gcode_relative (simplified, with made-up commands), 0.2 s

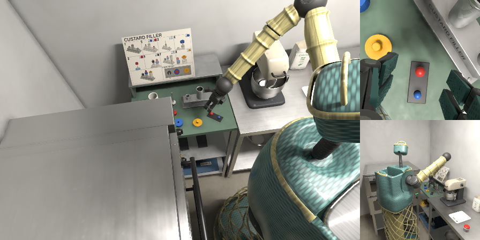R 642 -88 124, 29 7 -95, 22 -98 0, 71. Base. Camera 18 475 1213, 49 -26 -83, -57 -82 -8

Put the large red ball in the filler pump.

G91 G1 X2.7 Y-2.1 Z-22.6
